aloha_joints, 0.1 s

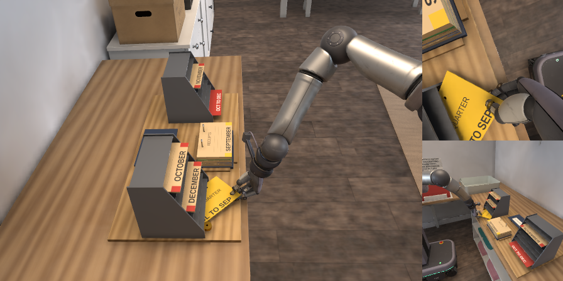R joints 109 46 31 107 53 28 60, 526 -189 801, 83 31 -46, -39 -26 -88, 0, tips 16 48 98, 21 56 106, 5 54 107, -8 32 49. Torso joints 765. Base. Camera 435 485 1561, 15 -76 -64, -99 -15 -6
[1.894, 0.801, 0.538, 1.864, 0.933, 0.493, 1.043, 0.00, 0.016, 0.048, 0.098, 0.021, 0.056, 0.106, 0.005, 0.054, 0.107, -0.008, 0.032, 0.049, 0.765, 0.000, 0.000, 0.000]

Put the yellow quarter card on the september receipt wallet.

[1.932, 0.841, 0.473, 1.873, 0.933, 0.410, 0.941, 0.01, 0.018, 0.064, 0.087, 0.018, 0.042, 0.101, 0.005, 0.046, 0.103, -0.008, 0.032, 0.049, 0.765, 0.000, 0.000, 0.001]
